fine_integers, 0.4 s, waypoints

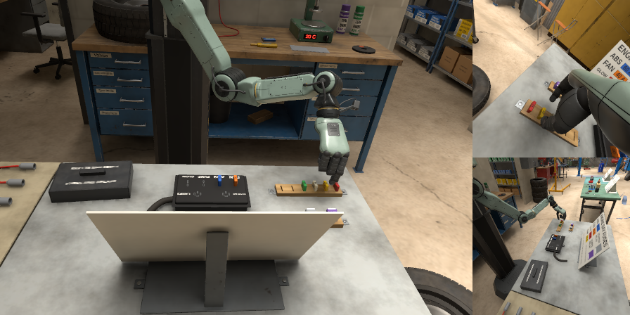R 477 560 75, 0 0 -100, 99 13 0, 25, tips 19 26 148, 19 88 150, 8 52 89, -13 48 80. Camera 1318 279 665, -83 0 -56, -5 100 7
47749,55960,7484,20730,23577,11,2510,1948,2576,14841,1932,8750,15039,804,5244,8940,-1349,4845,7950

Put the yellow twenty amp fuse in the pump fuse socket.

47855,55868,3763,20732,23578,18,2484,1961,2505,14838,1911,8687,15031,799,5254,8972,-1348,4851,7942
